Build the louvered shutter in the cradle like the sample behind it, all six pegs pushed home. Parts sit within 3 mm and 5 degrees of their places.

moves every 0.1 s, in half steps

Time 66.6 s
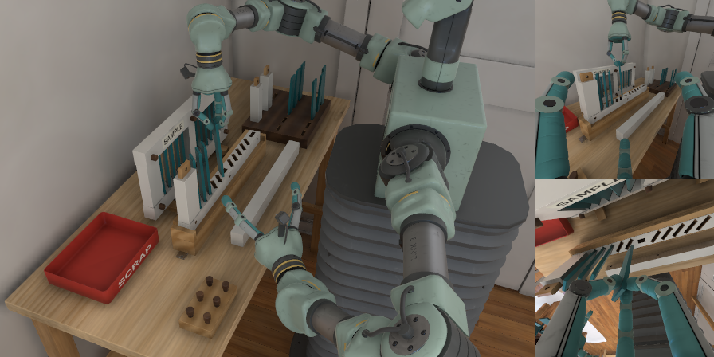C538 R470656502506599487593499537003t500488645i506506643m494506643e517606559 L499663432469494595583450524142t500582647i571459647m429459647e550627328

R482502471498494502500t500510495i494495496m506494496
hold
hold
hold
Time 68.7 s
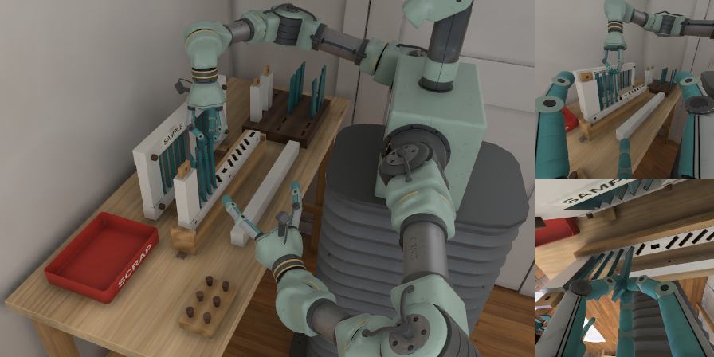C538 R467664499503599483592504539003t500488646i506506643m494506643e516613559 L499663433469494595583450524142t500582647i571459647m429459647e550627328

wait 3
Rt500507497i495496497m505495497
Rt500502499i498498499m502498499
Rt500499500i501500500m499500500
Rt500498500i502501500m498501500
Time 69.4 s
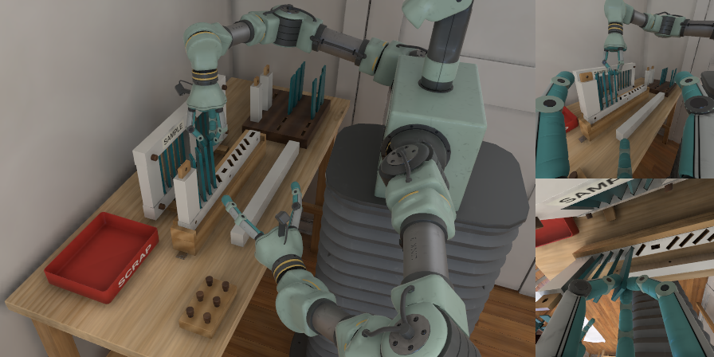C538 R467665499503599483592504539006t500486646i507506644m493506644e516613559 L499663433469494595583450524142t500582647i571459647m429459647e550627328

Rt500497500i503502500m497502500
Rm497502500
Rt500498499
Rt500498500i504501501m495502501
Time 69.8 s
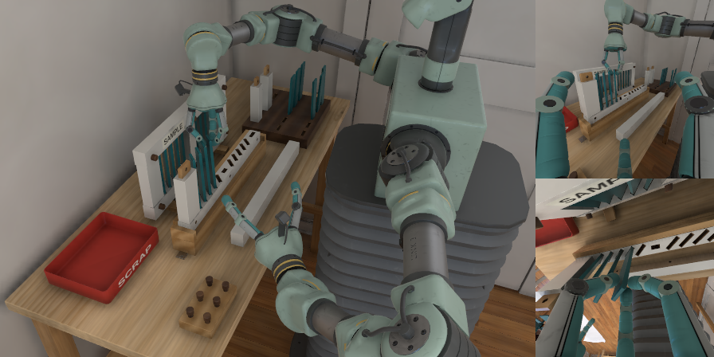C538 R467665499503599483592504539012t500483646i510508643m490508644e516613559 L499663433469494595583450524142t500582647i571459647m429459647e550627328

Rt500497500i505501502m494501502
Rt500498501i506502503
Rm496501502
Ri503501501
Rt500499500m498501501
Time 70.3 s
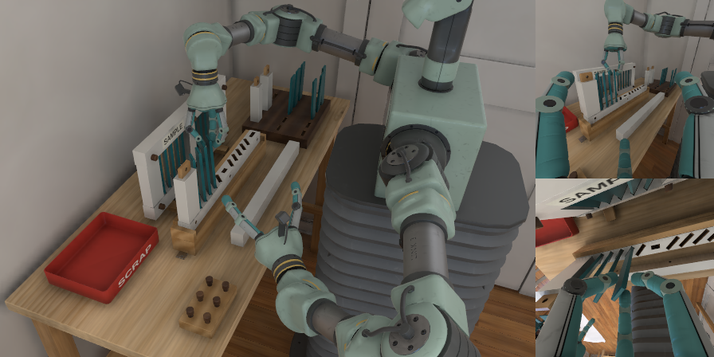C538 R467665499503599483592504539022t500481647i516510646m484510646e516613559 L499663433469494595583450524142t500582647i571459647m429459647e550627328

R502490500
R500480500
R501456504
R506440513500502500500
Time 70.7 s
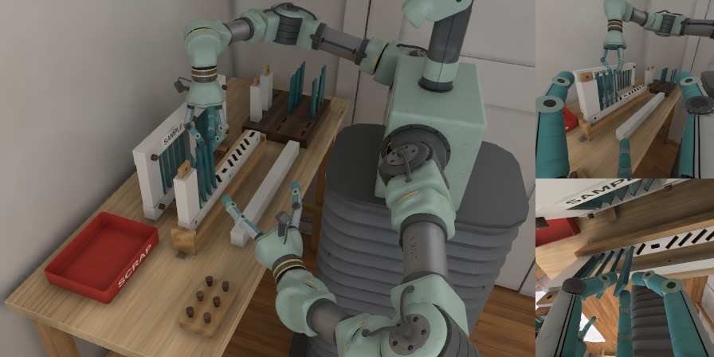C538 R467662499503599483592504539023t500480646i517510646m483510646e516612558 L499663433469494595583450524142t500582647i571459647m429459647e550627328

R526446548500508500500
R545468585500516500500i501500500m499500500
R562490618500522498500
R570502635498526498500
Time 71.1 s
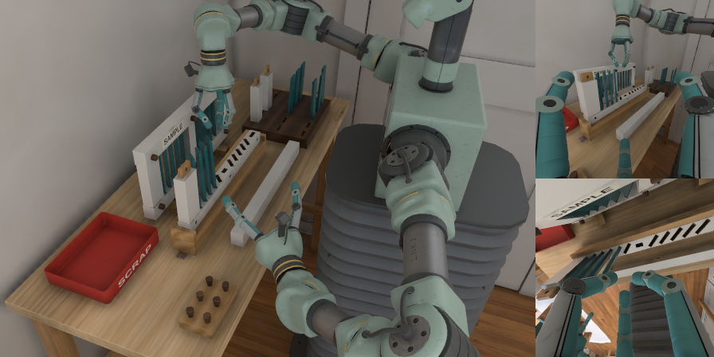C538 R472657511502599483595504532024t500480646i517510646m483510647e521608567 L499663432469494595583450524142t500582647i571459647m429459647e550627328

R573508642500526498500
R575510642500526498500
R575510640500526498500e596522608
R575510640500526498500e601522601
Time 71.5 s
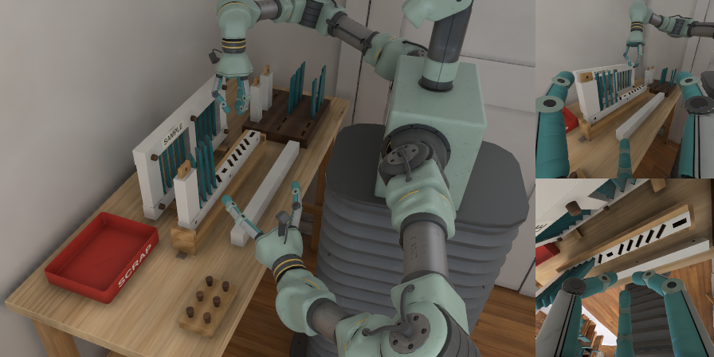C538 R483659532500599483598503518024t500480646i518510646m482510647e534611585 L499662433469494595583450524142t500582647i571459647m429459647e550627328

R575510642500526498500e606522594
R575510642500526498500
R575510642500528498500
R575510642500528498500t500499500i501501500m499501500
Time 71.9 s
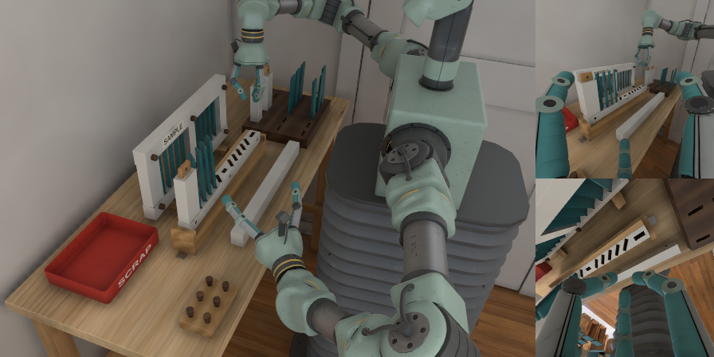C538 R494660553498599483600502505024t500480646i518510646m482510647e551614599 L499662433469494595583450524142t500582647i571459647m429459647e550626328

R575510642502528498500
R575510642502526498500
R573510640502526498500
R573508640500526498500
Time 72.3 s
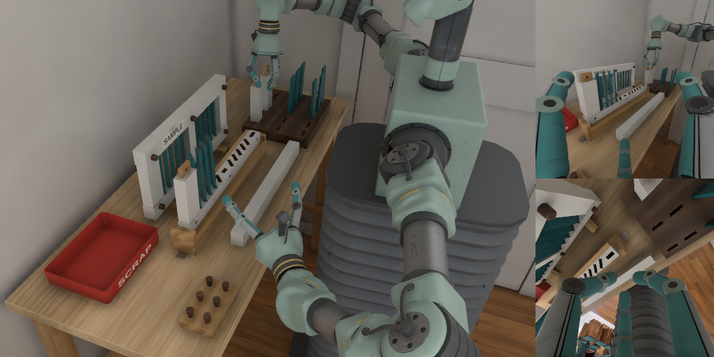C538 R504662574497599484600502491027t500479646i518511646m481511647e569616608 L500662433469494595583450524142t500582647i571459647m429459647e550626328

R573510640500526498500
R575510640500526498500
R575510640500526498500
R573510640502526498500t500499500
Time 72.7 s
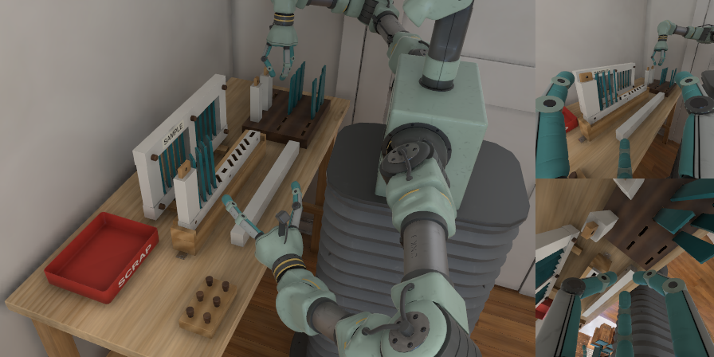C538 R515664595495599484597501477027t500479646i519511646m481511647e585619612 L500662433469494595583450524142t500582647i571459647m429459647e550626328

R573510640502526498500
R570516633502526498500
R556530605502520498500
R540542572500514498500
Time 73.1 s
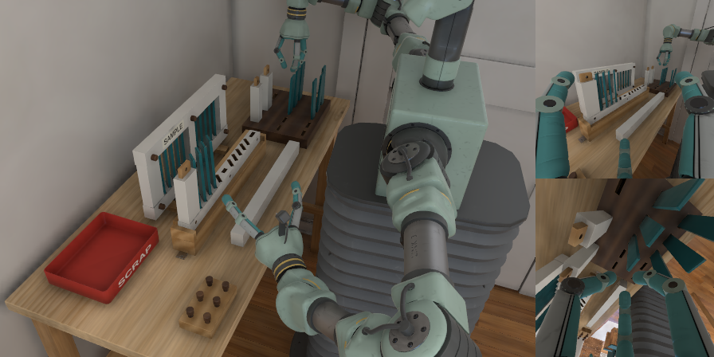C538 R523666613494599485594500466027t500478646i519511646m481511647e595621613 L500662433469494595583450524142t500582647i571459647m429459647e550626328

R523538538
hold
hold
R502500500
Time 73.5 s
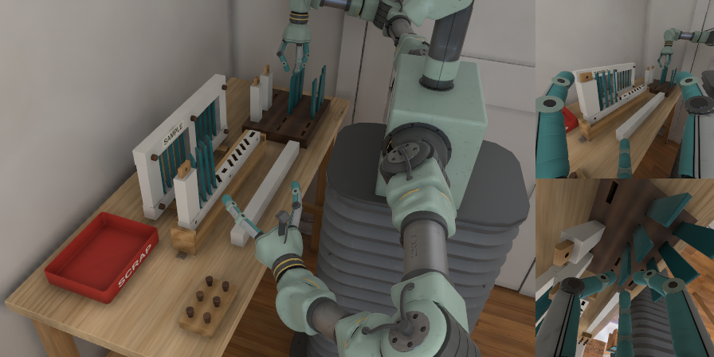C538 R526671618495599485593500463027t500478646i519511646m481511647e598623613 L499662433469494595583450524142t500582647i571459647m429459647e550626328

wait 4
R500498498
R501498496
hold
hold
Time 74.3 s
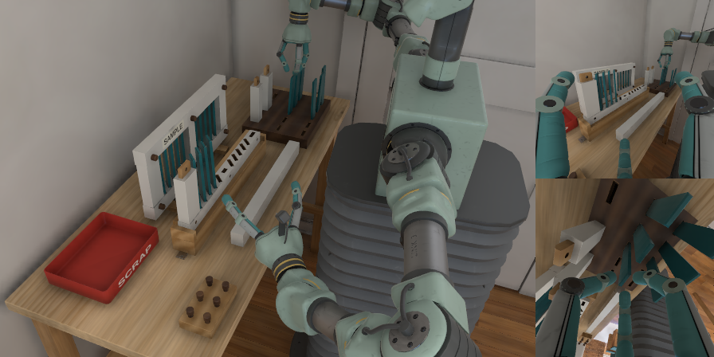C538 R526671617495599485593500463027t500478646i519511646m481511647e598623613 L500662433469494595583450524142t500582647i571459647m429459647e550626328

hold
hold
R504514499
R507530497502500500500
R509544495
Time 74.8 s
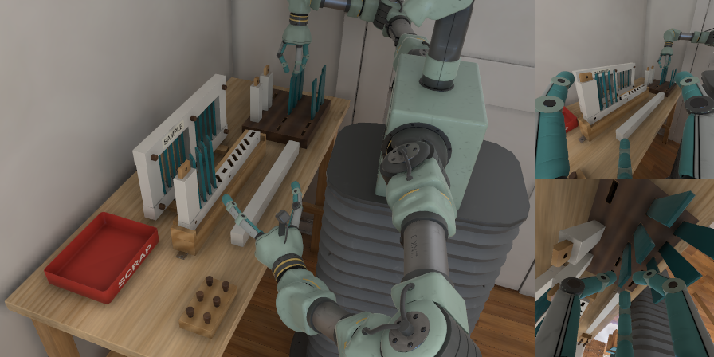C538 R526673617495599485593500463027t500478646i519511646m481511647e598624613 L500662433469494595583450524142t500582647i571459647m429459647e550626328

R509546495t500504500i497498500m503498500
R502534498t500505500i496498500m504497500
R496520501t500505500i496498500m504497500
Rt500501500i499500500m501499500
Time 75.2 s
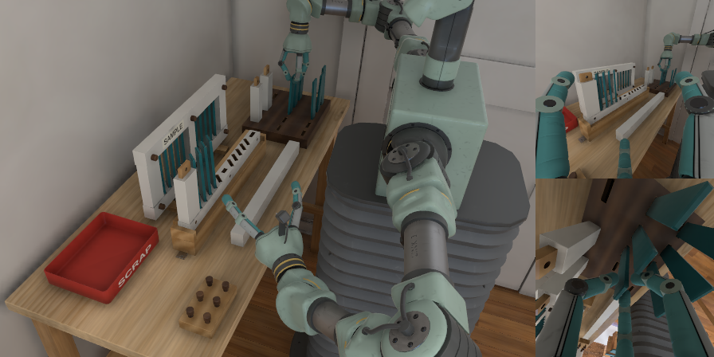C538 R526679617495599486593500463019t500482646i515509646m485509647e599625613 L500662433469494595583450524142t500582647i571459647m429459647e550626328

R496500501t500505498i494496497m506497497
Rt500502500i498499500m502499500
Rt500504499i496497498m505497498
Rt500507497i491495495m510494495
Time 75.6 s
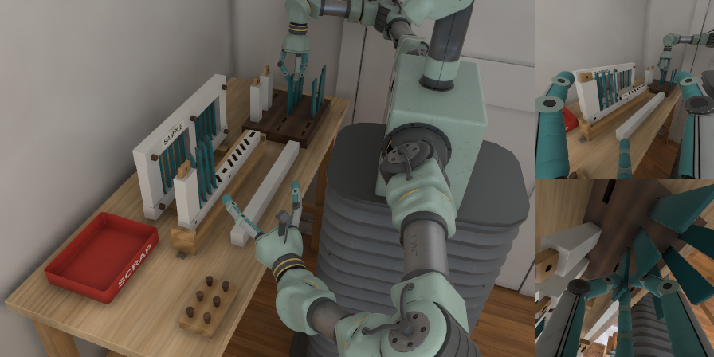C538 R526680617495599486593500463012t500485646i512507645m488507646e598625613 L500662433469494595583450524142t500582647i571459647m429459647e550626328

Rt500514493i483490490m517490489
Rt500514492i484490490m515491490
Rt500515493i490491494m511491493
Rt500514492m510491493
R502494498
R502476498t500514492i491491493m510490492
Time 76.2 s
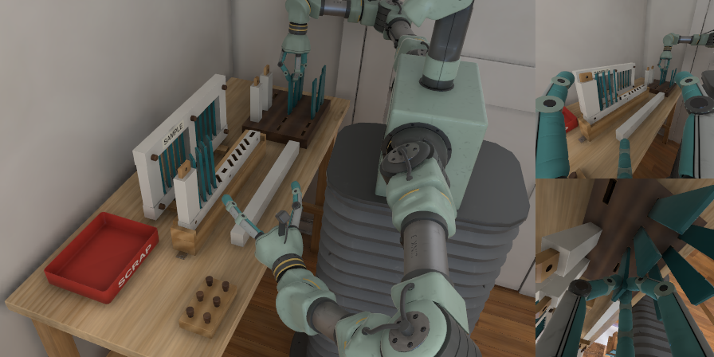C538 R526680617495599486593500463003t500487645i506505643m494505643e598625613 L500662433469494595583450524142t500582647i571459647m429459647e550626328

R502454498
R502426498
R501406496t500515492i492490493m509489493
R494388483500498500500
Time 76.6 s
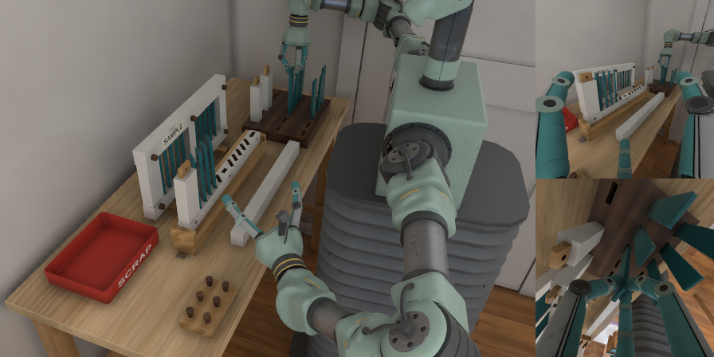C538 R526672617494599486593500463003t500487645i506505643m494505643e598623613 L500662433469494595583450524142t500582647i571459647m429459647e550626328

R483384463500494500500
R467404431500486500500e454456494
R452434400500480500500i493489494e443460492
R441466376500476500500
